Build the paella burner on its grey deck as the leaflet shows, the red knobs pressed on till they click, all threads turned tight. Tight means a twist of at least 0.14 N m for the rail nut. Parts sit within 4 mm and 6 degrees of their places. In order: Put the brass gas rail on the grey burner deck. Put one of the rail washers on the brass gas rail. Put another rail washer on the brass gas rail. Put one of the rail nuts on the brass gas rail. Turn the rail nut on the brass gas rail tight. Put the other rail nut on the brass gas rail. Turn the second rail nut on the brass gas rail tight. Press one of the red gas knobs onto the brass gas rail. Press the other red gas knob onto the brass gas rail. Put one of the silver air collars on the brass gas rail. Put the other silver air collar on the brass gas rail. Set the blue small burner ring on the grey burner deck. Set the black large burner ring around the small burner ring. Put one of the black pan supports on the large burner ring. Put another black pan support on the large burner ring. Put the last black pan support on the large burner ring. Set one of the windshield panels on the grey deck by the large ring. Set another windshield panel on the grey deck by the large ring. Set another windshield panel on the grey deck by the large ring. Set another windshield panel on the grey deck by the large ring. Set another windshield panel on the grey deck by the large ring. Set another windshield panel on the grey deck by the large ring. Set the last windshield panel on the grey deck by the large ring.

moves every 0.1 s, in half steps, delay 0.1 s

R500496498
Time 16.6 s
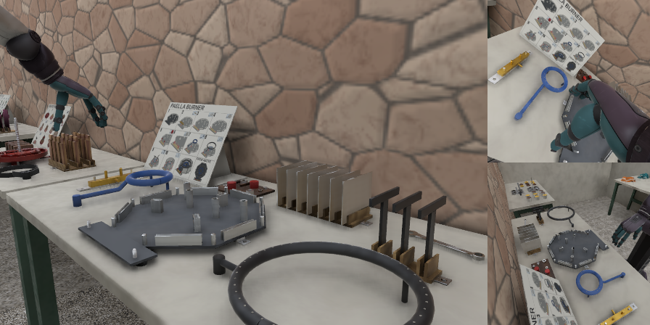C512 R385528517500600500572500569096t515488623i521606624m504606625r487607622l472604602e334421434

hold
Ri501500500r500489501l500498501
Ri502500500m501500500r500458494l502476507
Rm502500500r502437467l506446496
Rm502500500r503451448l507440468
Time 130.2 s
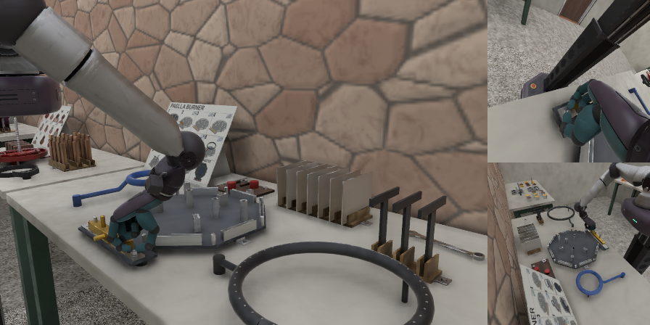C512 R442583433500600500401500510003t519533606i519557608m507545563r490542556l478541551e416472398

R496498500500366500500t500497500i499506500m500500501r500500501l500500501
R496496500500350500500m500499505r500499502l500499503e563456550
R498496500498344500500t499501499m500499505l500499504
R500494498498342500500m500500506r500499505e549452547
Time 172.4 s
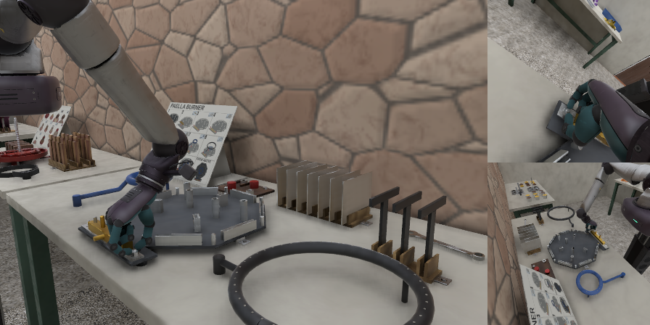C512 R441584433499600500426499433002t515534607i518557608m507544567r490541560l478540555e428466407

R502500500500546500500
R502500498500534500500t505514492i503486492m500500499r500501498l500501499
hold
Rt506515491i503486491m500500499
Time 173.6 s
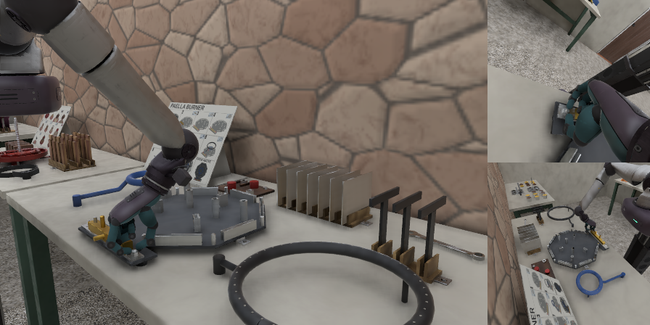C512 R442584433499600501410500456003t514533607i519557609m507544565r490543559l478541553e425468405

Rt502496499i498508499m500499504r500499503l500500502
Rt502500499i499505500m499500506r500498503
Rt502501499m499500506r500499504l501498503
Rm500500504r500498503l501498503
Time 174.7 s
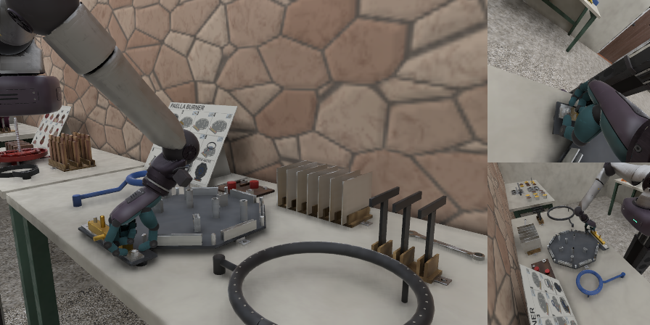C512 R442584433499600500410499456010t517529607i518565608m506544574r490540566l478539560e426468405

R496496498500412498500
R496496498500374500500
R498498500500368500500e538460538
R498496500500400500500
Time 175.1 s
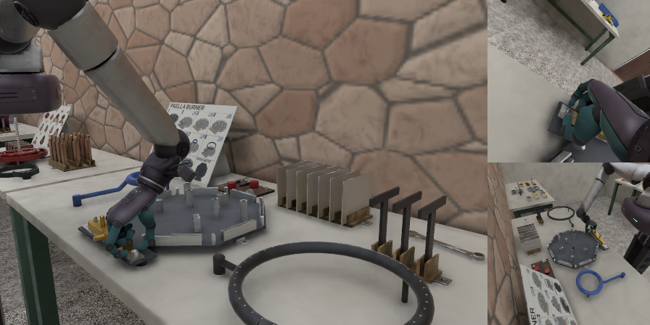C512 R442584432500600500431500428010t517529607i518565608m506544574r490540566l478539560e429465408

R498496502500442500500
hold
hold
hold
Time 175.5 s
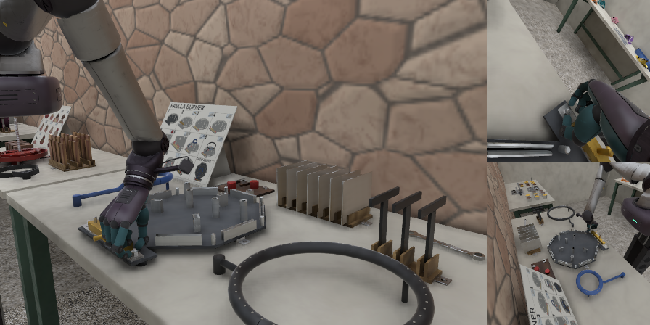C512 R442584433500600500468500405010t517529607i518565608m506544574r490540566l478539560e432461411

hold
Rt501505500i501494500
hold
Rt500504500i500494500
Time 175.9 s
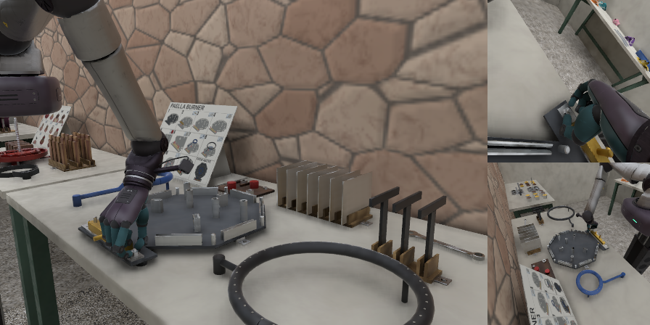C512 R442584433500600500469500405006t518532607i518562609m506544574r490540566l478539560e432461411

Ri501494500
Rt500496500i501494500
Rt500500498i500496497
R498498500500502500500t500502498i500497497m500500499r500500498l501500499
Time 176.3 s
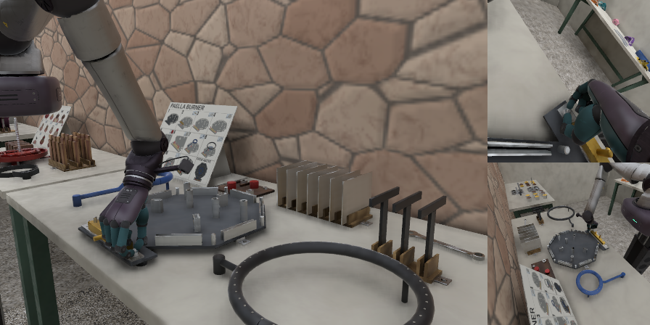C512 R442584432500600500468500405003t518532607i519556609m506544574r490540566l478539560e432461411

R498498502500514500500t500505498i501495497m500500498l501500498
R498498502500528500500m500500497r500500497l500500498
R498498502500540500500t500505498i501493497m500500497r500501498l500500498
R498498502500544500500i501493496r500501498l500501498
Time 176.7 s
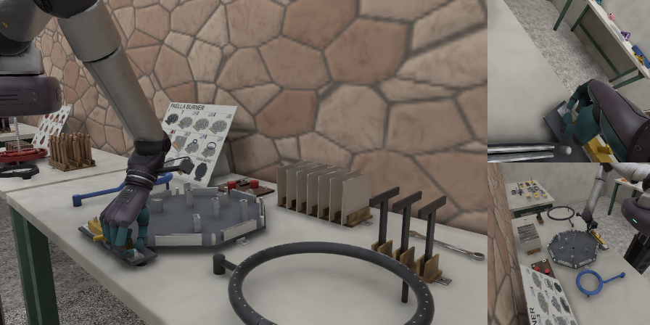C512 R442584432500600500461500408002t517533606i519557608m506544571r490540563l479539558e432462411

R498498502500546500500t501506497i501492496m500500498r500501498e486518485
R498498502500548500500
R498498502500550500500t502507496i502491495l500500499
R500500502500550500500
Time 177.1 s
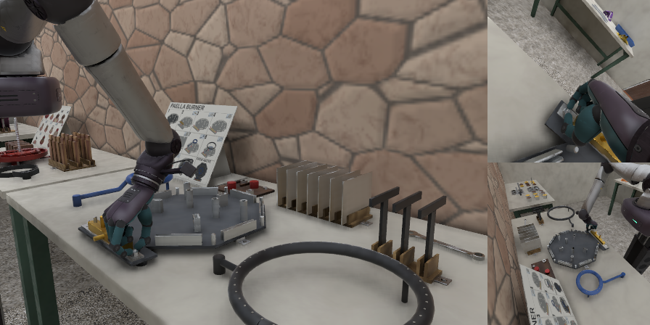C512 R442584433500600500439500421002t516533607i518557609m506544569r490541561l479540556e430464409

R500500502500550500500t503509495i502490494m500500499r500500499
R500500502500548500500
R500500502500548500500t504510494i502488493m500500498r500500498l500500499
R500500500500546500500e480518482
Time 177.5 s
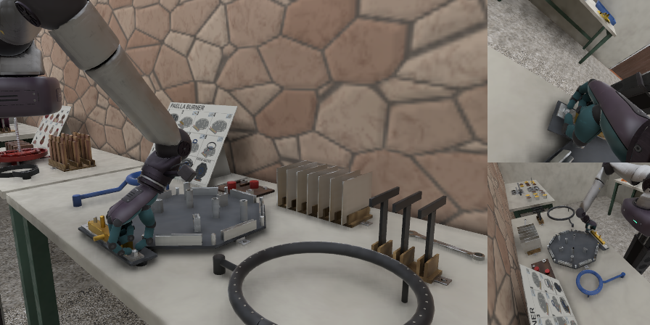C512 R441584433500600500421499439002t515533607i518557609m506544568r490541561l478540555e428466407

R500500500500534500500t505512493r500501499
Ri503487493m500500499r500501499l501501499
hold
Rt505513492i503487492m500500499
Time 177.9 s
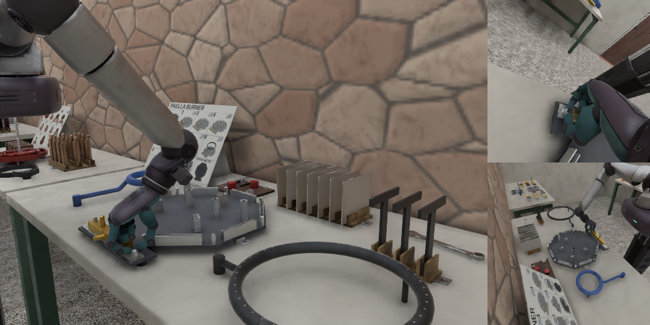C512 R442584433499600500411499454002t515533607i518557608m506544567r490542559l479541554e426468405

hold
Rt505515491i503486491m500501499r500500499l500500499
Rt504512494i502489494
Rt502504498i501496498m500499500
Rt500499500i500501500m500499501r500500501l500500501
Rt500496501i500503500r500500501
Rt500494501i499506500
Rt501494500i499508500m500500504r500499503l501499502
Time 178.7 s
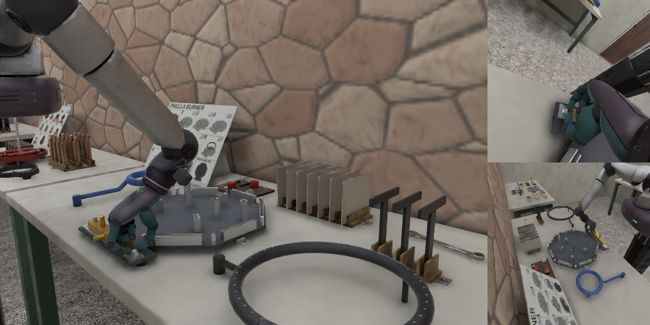C512 R442584433499600500411499454004t515532607i518558608m506544566r490542559l478541554e425468405

Rt501500499i499505500m500500506r500498503l501498503
R498496500t502502499m500500506r500498503l500499504
Ri500500499r500499503l500499503
Rm500500502
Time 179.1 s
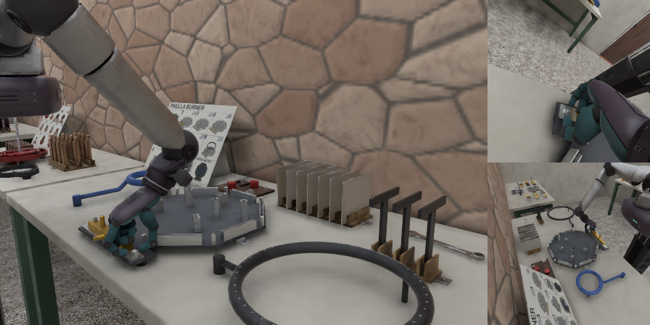C512 R442584433499600500411499455011t516529607i517565609m506543572r490540562l479539557e425468405

Rr500500502l500500502
Rr500500502
hold
Rm500500501
hold
R498494500
R498478500
R498458502
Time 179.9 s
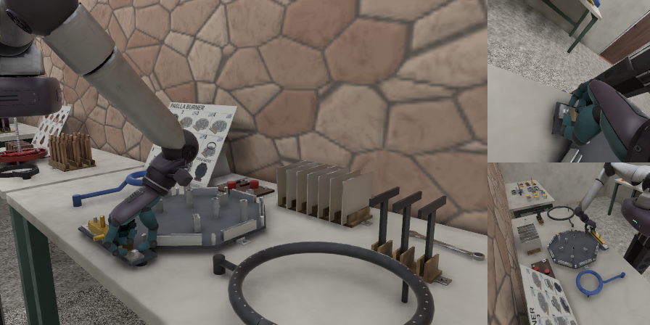C512 R442584433499600500411499454009t517530607i518565608m507543574r490540566l478539560e425468405

R503444510500496500500
R510440521500486500500
R527448547500466500500
R542456576500444500500e558478556
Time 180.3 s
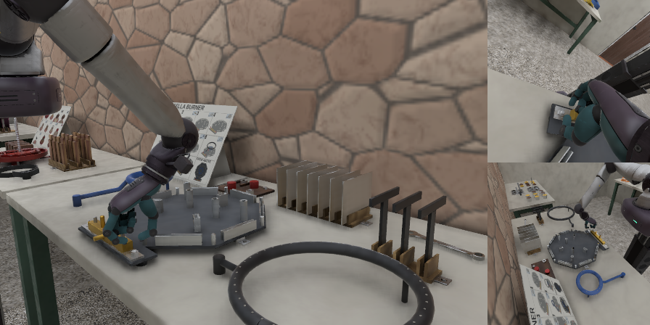C512 R442577434499600500412499453009t517530607i518565608m507543574r490540566l478539560e425463405

R559462604500422500500e576484579
R569462622500410500500
R574462631500402500500
R576460637500400498500
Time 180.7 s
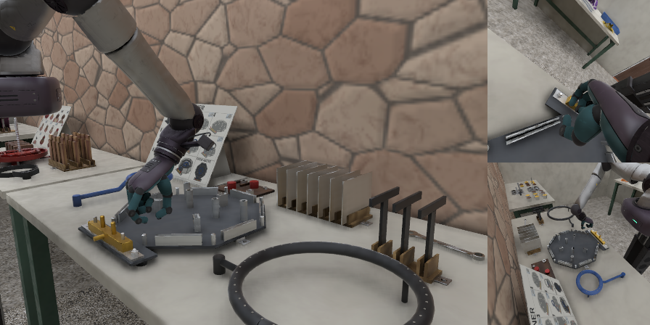C512 R451571447499600500434499425009t517530607i518565608m507543574r490540566l478539560e435460415

R576462637500398498500e568478616
R576464637500398498500e555478609
R576470637500398500500e547482606
R576476637500398500500e539484601
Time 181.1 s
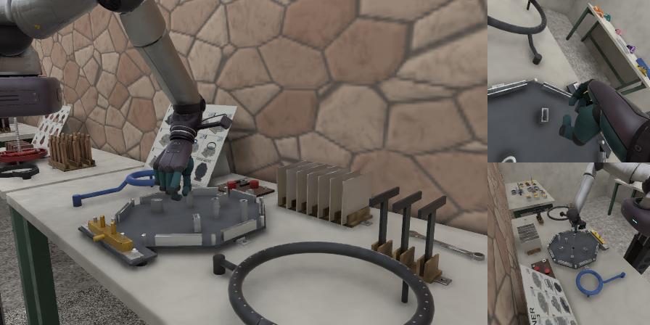C512 R463565469500600500483500401009t517530607i518565608m507543574r490540566l478539560e447456433

R576480637500398500500
R576486635500398498500
R576492635502398498500
R576498635502398498500e515498567
